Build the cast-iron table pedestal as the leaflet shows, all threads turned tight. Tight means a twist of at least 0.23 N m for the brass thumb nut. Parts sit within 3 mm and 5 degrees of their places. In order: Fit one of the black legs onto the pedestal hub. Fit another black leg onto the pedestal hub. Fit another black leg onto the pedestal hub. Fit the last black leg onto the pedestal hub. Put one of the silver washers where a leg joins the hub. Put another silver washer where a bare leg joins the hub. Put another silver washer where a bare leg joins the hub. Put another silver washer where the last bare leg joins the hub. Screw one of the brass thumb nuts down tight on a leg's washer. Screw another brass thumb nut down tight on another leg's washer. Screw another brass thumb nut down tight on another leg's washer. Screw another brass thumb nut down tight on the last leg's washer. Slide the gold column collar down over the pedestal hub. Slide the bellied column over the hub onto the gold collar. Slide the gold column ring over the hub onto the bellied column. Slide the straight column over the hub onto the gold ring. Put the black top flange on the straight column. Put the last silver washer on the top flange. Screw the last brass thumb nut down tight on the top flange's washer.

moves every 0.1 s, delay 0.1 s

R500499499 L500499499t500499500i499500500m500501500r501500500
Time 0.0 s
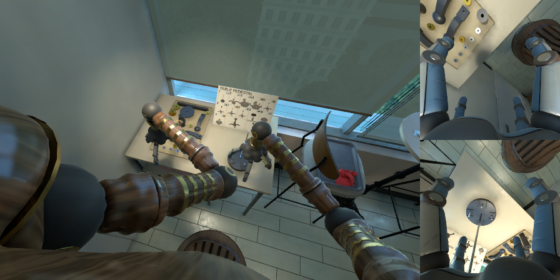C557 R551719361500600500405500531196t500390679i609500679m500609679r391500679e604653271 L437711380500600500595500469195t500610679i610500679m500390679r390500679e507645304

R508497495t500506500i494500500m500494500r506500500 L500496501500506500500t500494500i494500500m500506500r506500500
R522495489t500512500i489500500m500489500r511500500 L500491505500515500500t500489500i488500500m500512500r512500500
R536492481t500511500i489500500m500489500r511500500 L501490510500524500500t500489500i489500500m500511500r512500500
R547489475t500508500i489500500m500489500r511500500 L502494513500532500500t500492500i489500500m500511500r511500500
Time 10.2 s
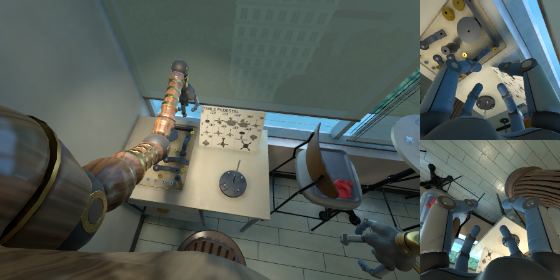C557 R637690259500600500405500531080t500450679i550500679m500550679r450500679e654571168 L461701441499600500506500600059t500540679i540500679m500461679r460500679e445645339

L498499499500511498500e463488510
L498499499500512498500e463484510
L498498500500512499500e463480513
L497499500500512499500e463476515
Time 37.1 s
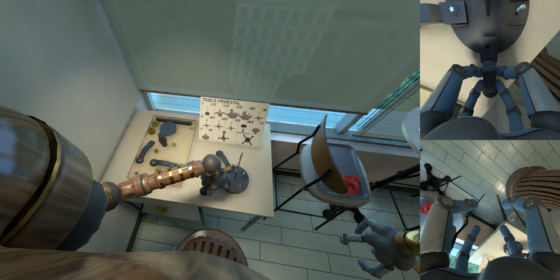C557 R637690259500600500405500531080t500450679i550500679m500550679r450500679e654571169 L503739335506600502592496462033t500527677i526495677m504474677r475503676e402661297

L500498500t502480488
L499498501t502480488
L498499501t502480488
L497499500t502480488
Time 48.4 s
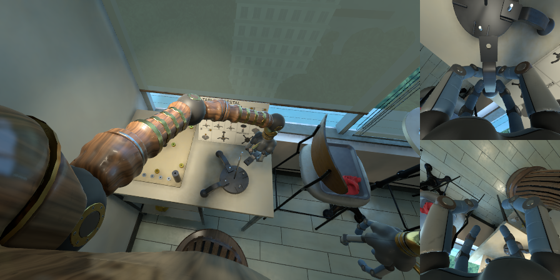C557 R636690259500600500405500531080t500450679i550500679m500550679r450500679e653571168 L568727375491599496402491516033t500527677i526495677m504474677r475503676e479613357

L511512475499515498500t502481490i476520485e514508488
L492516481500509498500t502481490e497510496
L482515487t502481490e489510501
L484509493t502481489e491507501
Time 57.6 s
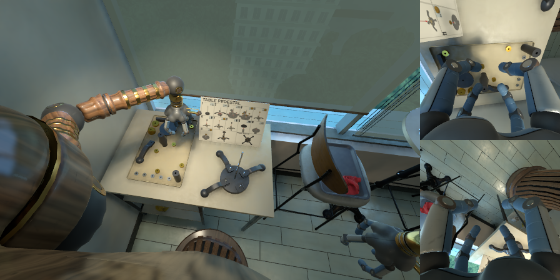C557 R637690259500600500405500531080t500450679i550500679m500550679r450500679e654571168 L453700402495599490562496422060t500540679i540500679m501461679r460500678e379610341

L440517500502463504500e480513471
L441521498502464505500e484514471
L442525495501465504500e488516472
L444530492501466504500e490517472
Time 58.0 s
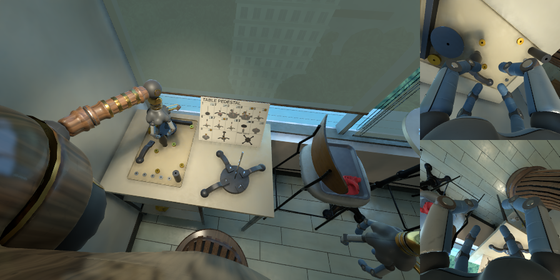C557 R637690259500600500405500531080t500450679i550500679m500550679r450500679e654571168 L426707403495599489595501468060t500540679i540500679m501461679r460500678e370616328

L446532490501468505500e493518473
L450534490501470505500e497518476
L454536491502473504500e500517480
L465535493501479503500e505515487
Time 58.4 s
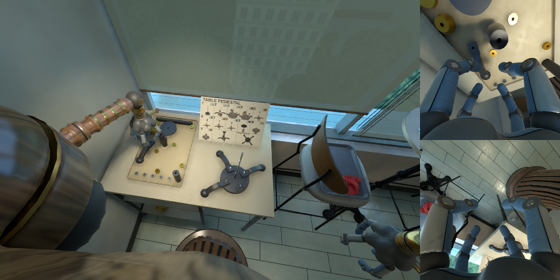C557 R637690259500600500405500531080t500450679i550500679m500550679r450500679e655571169 L403721399495599487598507518060t500540679i540500679m501461679r460500678e366623316

L479531495501488502500e508512495
L492522497501495502500
L498509499
hold
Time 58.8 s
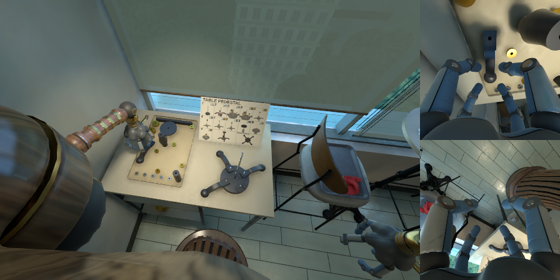C557 R638690259500600500405500531080t500450679i550500679m500550679r450500679e655571169 L392735397495599486591510539060t500540679i540500679m501461679r460500678e369629312

hold
hold
hold
hold
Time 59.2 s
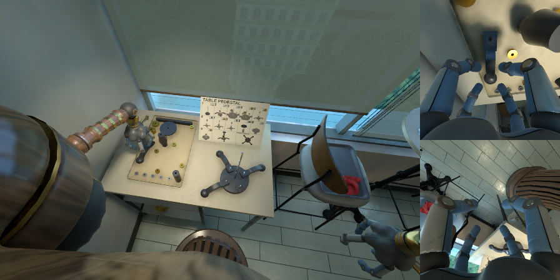C557 R637690259500600500405500531080t500450679i550500679m500550679r450500679e655571169 L392736397494599487591510539060t500540679i540500679m501461679r460500678e369629312

L501500499
L502500499
hold
hold
hold
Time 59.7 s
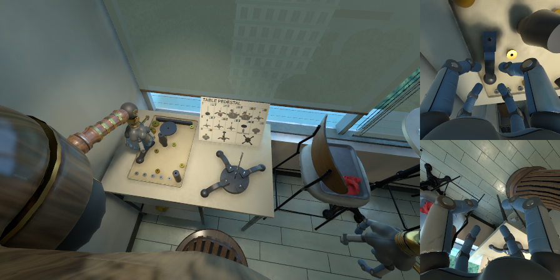C557 R637690259500600500405500531080t500450679i550500679m500550679r450500679e655571169 L393736397494599487591510539060t500540679i540500679m501461679r460500678e369629312

L499511498
L498522498500500499500
L499525499
L499523500e510507505
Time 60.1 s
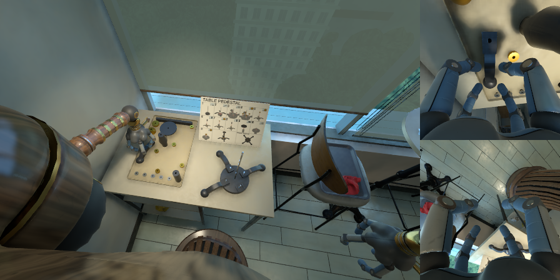C557 R637690259500600500405500531080t500450679i550500679m500550679r450500679e655571169 L392742397495599487592510539060t500540679i540500679m501461679r460500678e371632313

L500518498e507505504
L499511499e505503502
L500505499e503502501
Le501500501
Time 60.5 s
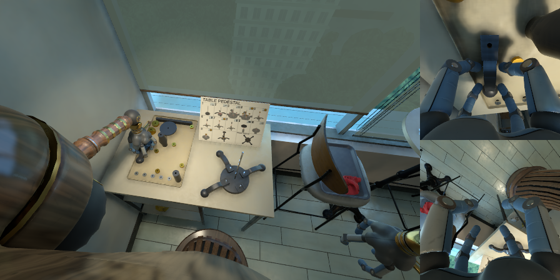C557 R637690259500600500405500531080t500450679i550500679m500550679r450500679e655571169 L392749397495599487592510539060t500540679i540500679m501461679r460500678e375634314

hold
hold
Lt500498500i497500500m499503500r502500500
Lt500492500i491500500m499509500r507500500
Lt500489501i487500500m500513500r511500501
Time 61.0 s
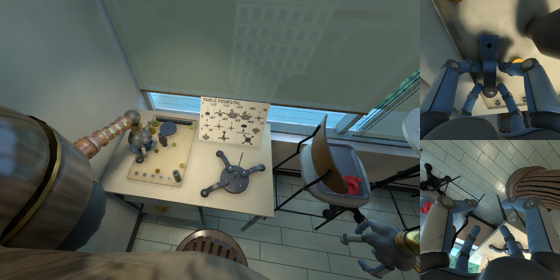C557 R637690259500600500405500531080t500450679i550500679m500550679r450500679e655571169 L392749397495599487592510539059t500540679i539500679m500461679r460500678e375634314

Lt500488500i487500499m500513499r511500500
Lt500488500i497500500m500503500r512500500
Lt500495497i492501496m499508496r506500497
Lt500488492i479502489m498521489r516499490
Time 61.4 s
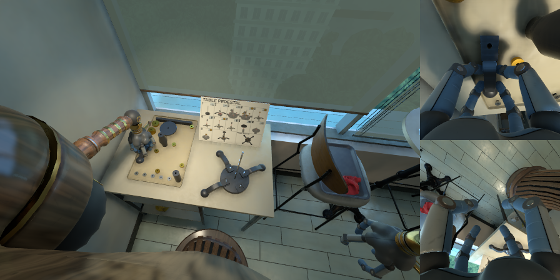C557 R637690259500600500405500531080t500450679i550500679m500550679r450500679e655571169 L392749397495599487592509539040t500529681i531498680m501469681r470501680e375634314

Lt500482488i469503482m498532482r525498484
Lt500485492i476504488m498524488r518496490
Lt500483491i476506487m495523487r519494490
L500496499i478508488m494521488r519493490
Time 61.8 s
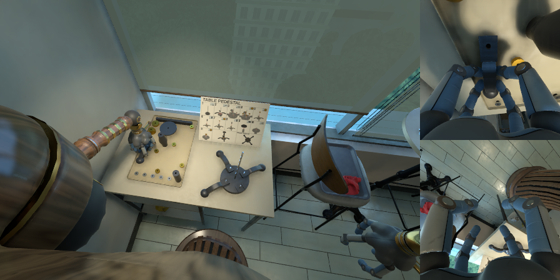C557 R638690259500600500405500531080t500450679i550500679m500550679r450500679e655571168 L392750397495599487592510539033t500528678i526495678m504475678r474504677e375634314

L500490499i478509488r519492490
L499480499t500482491i476510487m493523487r521492489
L499463500t500480489i473510485m493526485r524492487
L501447499500501500500t500479488i472511483m492527483r525491485e480482495
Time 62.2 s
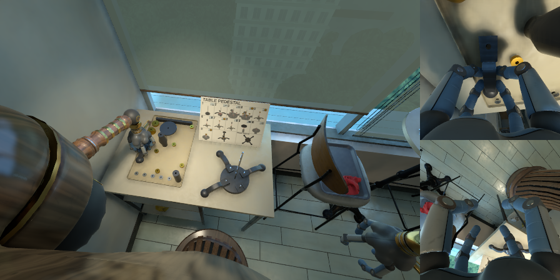C557 R637690259500600500405500531080t500450679i550500679m500550679r450500679e655571168 L392746396495599487592509539033t500528678i526495678m504475678r474504677e373633313

L508439494500507499500i472512483e476477494
L518440488499516498500r525490485e477476495
L530452482499527497500i472513484m491527484e482480497
L538467477498536496500e488483500
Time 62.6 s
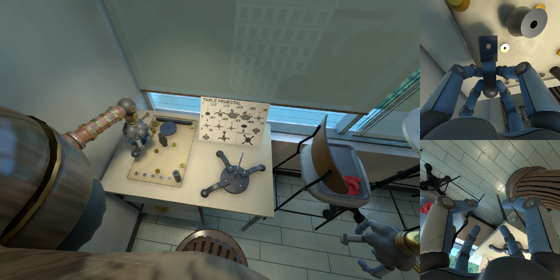C557 R638690259500600500405500531080t500450679i550500679m500550679r450500679e655571168 L396722394495599489596508528033t500528678i526495677m504475677r474503677e363625308

L542481474498539495500t501479488i472515483m490527484r525489485e493487503
L542489475498540495500t501481489i474518483m487525485r522485487e495488506
L542495475498540496500t501481489i474520483m486524485r521483487e498490510
L542498475499540496500t501481489i474521483r521482487e500490513
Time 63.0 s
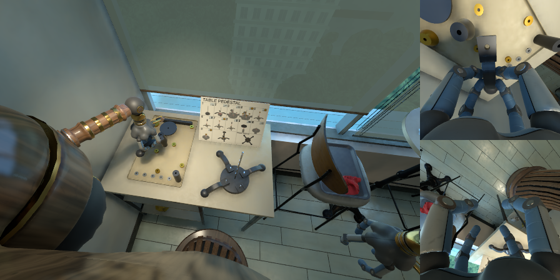C557 R638690259500600500405500531080t500450679i550500679m500550679r450500679e655571169 L413713385495599491596502471029t500526677i524493677m506477676r477506675e358619308

L542499474499540496500t501481489i475522483m485524485r521481487e502490515
L541497474499540496500e504489518
L542497475499540496500t501481489m484524485r521480486e507490522
L541497475499539497500t501481489m483524485r521479486e509489525
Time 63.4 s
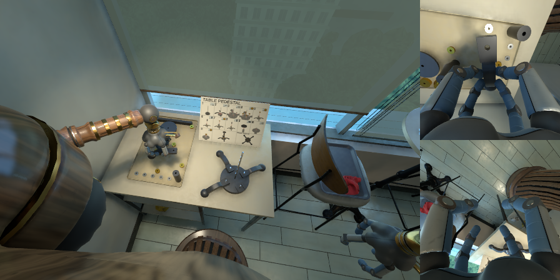C557 R638690259500600500405500531080t500450679i550500679m500550679r450500679e655571169 L432713374495600493561498421029t500526677i524493677m506477676r477506676e359614314

L542497475499539497500t501481489m482524485e513491527
L541497475499539497500t501480489r522479486e516491529
L541498475499539497500t501480489i475522484m481524485e519491531
L541497474499539498500t502480489e523491534
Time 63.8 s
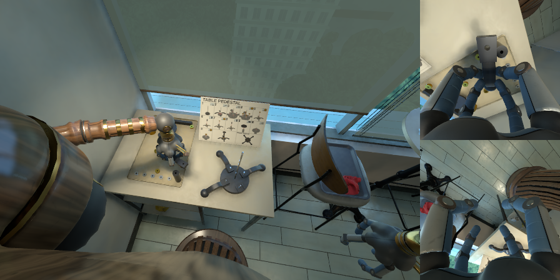C557 R637690259500600500405500531080t500450679i550500679m500550679r450500679e655571169 L450713363495600495505495400029t500526677i524493677m506477676r477505676e363610325

L541497474500540498500t502480489m480524484e527492535
L541497475500540498500t502480489e531493535
L540497475499539498500t502480489m479524484e536493535
L540497475499539499500t502480489e540492536
